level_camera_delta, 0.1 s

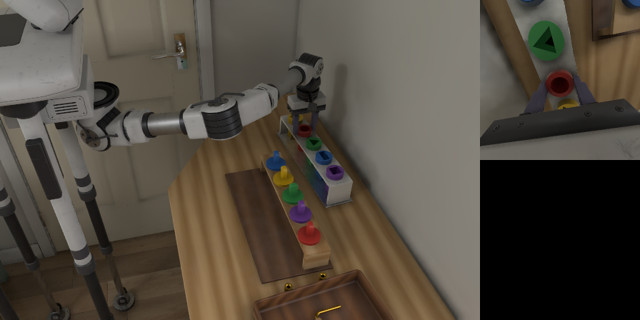R 202 846 1182, 1 100 0, -96 1 -27, 50. Camera 943, -1 64 77, 100 1 0

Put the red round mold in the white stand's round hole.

R500504500500500500518
